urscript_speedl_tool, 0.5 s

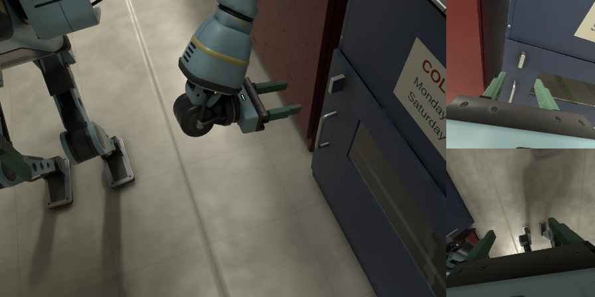R -378 446 235, 0 100 0, -95 0 -32, 110. L 74 658 523, 92 22 31, 32 -2 -95, 60. Camera 1223, -8 85 52, 100 10 0

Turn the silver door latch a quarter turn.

halt
